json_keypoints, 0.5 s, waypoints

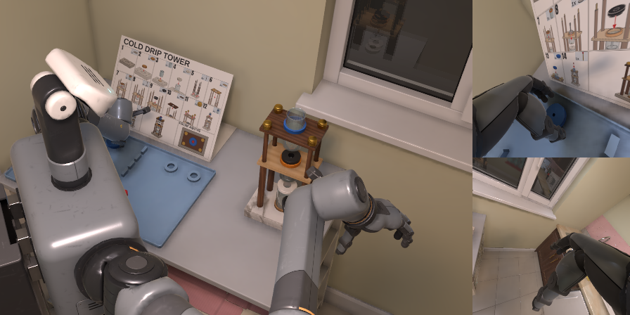R 542 -224 1335, 0 0 -100, 100 0 0, 96, tips 17 -13 122, 29 106 123, 6 107 125, -18 107 121. L 279 752 822, 0 -1 -100, 19 -98 1, 68, tips 17 -4 124, 27 -89 125, 6 -89 125, -13 -41 66. Base. Camera -14 -780 2315, 30 62 -72, 91 -40 3
{"right": {"points": [541.9, -223.6, 1455.4, 483.9, -223.4, 1335.4, 599.9, -223.6, 1335.4], "thumb": [16.8, -12.7, 121.9], "index": [29.1, 106.0, 123.5], "middle": [5.6, 107.0, 124.6], "ring": [-18.0, 106.8, 121.1]}, "left": {"points": [278.8, 753.1, 941.9, 287.2, 709.0, 822.3, 270.6, 795.3, 821.5], "thumb": [16.5, -4.3, 123.9], "index": [27.4, -88.6, 124.8], "middle": [5.6, -88.7, 125.1], "ring": [-13.2, -40.7, 66.5]}, "base": [0.0, 0.0, 0.000]}

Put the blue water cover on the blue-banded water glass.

{"right": {"points": [541.9, -223.4, 1455.4, 483.9, -223.3, 1335.4, 599.9, -223.5, 1335.4]}, "left": {"points": [270.9, 751.0, 927.6, 278.9, 707.9, 807.5, 263.1, 794.4, 807.7], "thumb": [16.6, -4.3, 123.9], "index": [27.4, -88.7, 124.8], "middle": [5.6, -88.9, 125.1], "ring": [-13.2, -40.7, 66.6]}, "base": [0.1, 0.0, 0.000]}
